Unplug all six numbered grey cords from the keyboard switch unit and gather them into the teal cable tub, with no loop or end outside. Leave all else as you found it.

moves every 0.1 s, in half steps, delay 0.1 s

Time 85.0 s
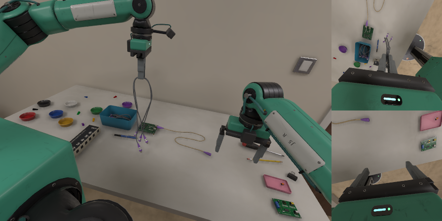C529 R566591346500600499595500469110e582560258 L480546390500600501487501401007e390512391

L452410548500538500500e476458477
L443418556502538500500e470456476
L435444564502540500500e463466484
L429470572502540501500e458484497
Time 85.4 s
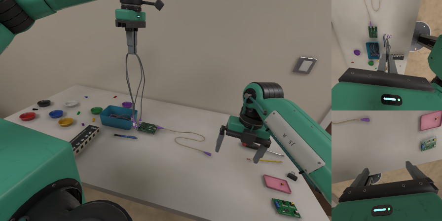C529 R566591346500600499595500469110e582560258 L470528401501600500459501409007e383504387

L426488577500538502500e457502510
L426496579500538500500e457502510
L427500576502540500500e459506510
L432498569502540500500e466514514
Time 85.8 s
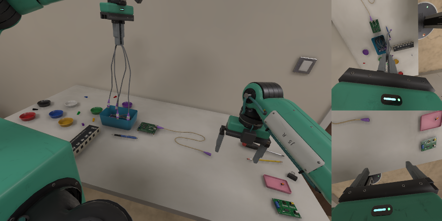C529 R566591346500600499595500469110e582560258 L455526418501600500435500424007e373503387

L438498562502538501500e476514514
L445500556502538501500e481504505
L453502546502540500500e482504504
L460504538500540500500e488512509
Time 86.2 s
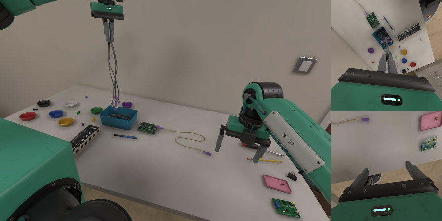C529 R566591346500600499595500469110e582560258 L442526431500600500415501447007e366504389

L466508531500538502500
L475508524502538500500
L485508514502538500500
L489508507500536500500
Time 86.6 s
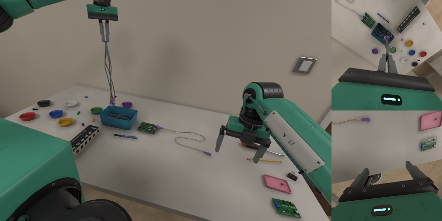C529 R566591346500600499595500469110e582560258 L436528438501600500404501473007e362507391

L494502501500522500500
hold
hold
hold
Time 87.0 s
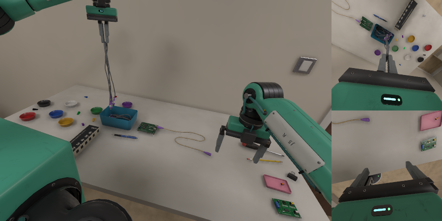C529 R566591346500600499595500469110e582560258 L436529438501600500401501487007e362509392

hold
L496500499
hold
hold
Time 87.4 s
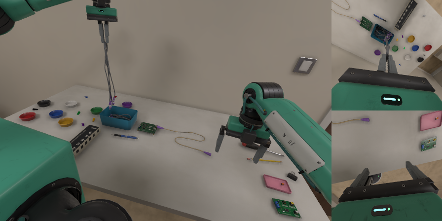C529 R566591346500600499595500469110e582560258 L436529438500600500401500486007e362509392

hold
hold
hold
hold
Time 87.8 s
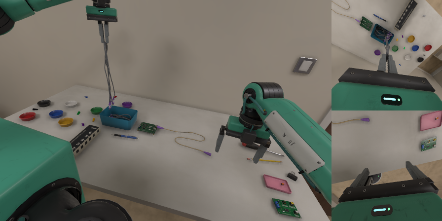C529 R566591346500600499595500469110e582560258 L436529438500600500401500486007e362509393

hold
hold
hold
hold
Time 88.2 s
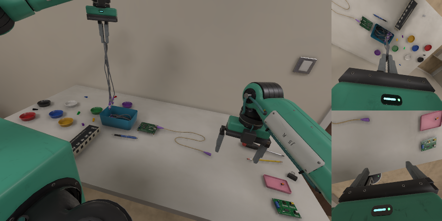C529 R566591346500600499595500469110e582560258 L436529438500600500401500486007e362509393

hold
hold
hold
hold
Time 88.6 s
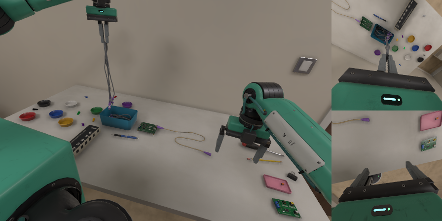C529 R566591346500600499595500469110e582560258 L436529438500600500401500486007e362509393

hold
hold
hold
hold
